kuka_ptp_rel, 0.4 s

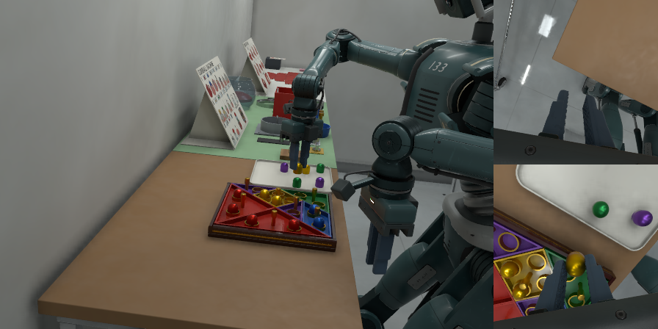R joints 100 42 -111 119 -91 74 -58, 378 -150 96, -1 0 -100, -73 -69 1, 24. L joints 105 108 -109 138 -96 90 -136, 244 395 121, 0 0 -100, 24 -97 0, 20. Torso joints 381. Base. Camera 401 1148 517, 8 -94 -32, -99 -11 8

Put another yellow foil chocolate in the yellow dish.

R: PTP_REL {A1 -4.14, A2 -15.00, A3 1.15, A4 -8.75, A5 -0.68, A6 -1.93, A7 4.31}
R: GRIP(21.6)
L: PTP_REL {A1 0.12, A2 -0.06, A3 0.22, A4 0.11, A5 0.21, A6 0.28, A7 0.15}
SET_torso({t1 -1.2})
